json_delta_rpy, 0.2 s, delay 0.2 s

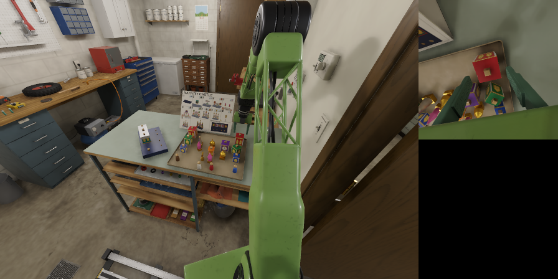R 783 -242 104, 0 0 -100, -49 -87 0, 72. Base. Head -14 38. Camera 23 173 691, 77 -20 -61, -25 -97 0

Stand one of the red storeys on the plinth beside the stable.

{"arm": {"position": {"x": 0.4, "y": 0.8, "z": -19.5}}}
